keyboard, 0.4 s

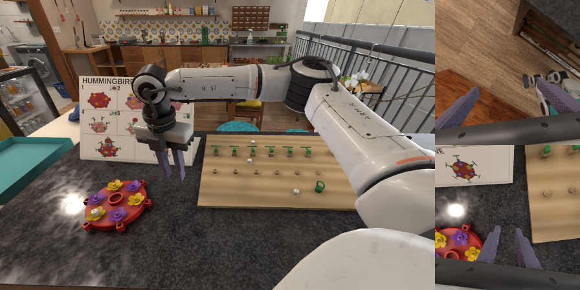R -122 364 390, 2 100 10, 96 1 -29, 32. L -494 160 -136, 0 100 0, 76 0 65, 128. Base. Head -40 34. Camera 438, 0 56 83, 100 0 0

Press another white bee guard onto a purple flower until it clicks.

R> d101 w55
